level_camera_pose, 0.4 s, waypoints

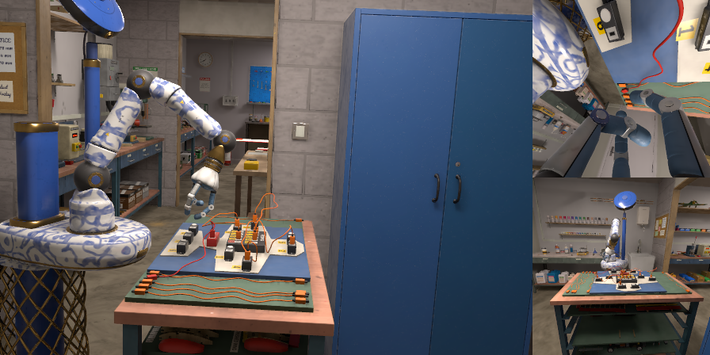R -222 370 1595, -38 87 -31, 69 4 -72, 33, tips 0 28 102, 20 11 146, -20 11 147. Base. Camera 555, 1 15 99, 100 -4 0
R445592649462587469569504428033t500500500i500500500m500500500 B500500500

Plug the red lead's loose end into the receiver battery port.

R437602626449585489581544462033
